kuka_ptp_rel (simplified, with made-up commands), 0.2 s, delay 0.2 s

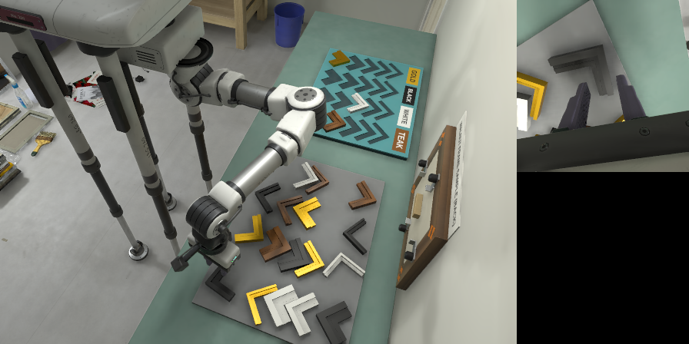R joints 5 101 90 105 79 88 -6, 495 -416 58, 0 1 -100, -97 24 0, 35. Torso joints 601. Base. Camera 721 -730 896, -22 58 -79, 93 36 0

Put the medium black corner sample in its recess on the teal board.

PTP_REL {A1 -0.01, A2 -0.38, A3 0.48, A4 0.03, A5 0.48, A6 -0.36, A7 0.05}
